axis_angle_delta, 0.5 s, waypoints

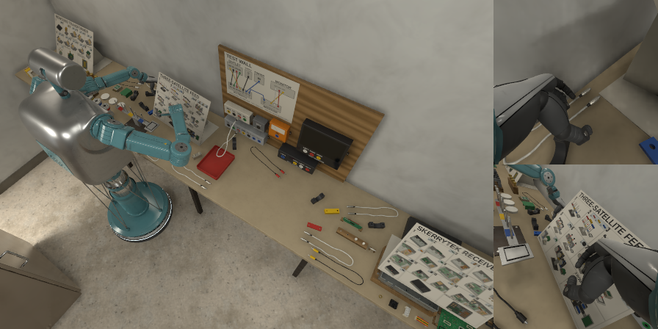R 412 -197 179, -14 22 -96, 84 54 0, 11, tips 18 29 107, 17 66 108, 7 43 74. L 621 150 48, -9 -34 -94, -97 23 1, 44, tips 15 -7 120, 15 -87 121, 6 -43 74. Base. Camera -265 -1151 1418, 45 30 -84, 56 -83 1

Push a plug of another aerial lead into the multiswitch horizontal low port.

right position: 0.0 0.0 0.0; gripper: 1.1; thumb: 0.0 0.0 0.0; index: 0.0 0.0 0.0; middle: 0.0 0.1 0.0
left position: 0.3 -0.2 -0.5; rotation: -0.45 0.11 0.88 1.9; gripper: 3.5; thumb: 0.1 -0.7 -1.0; index: 0.1 0.8 -1.2; middle: 0.0 0.0 0.0
base: 0.0 0.0 0.0
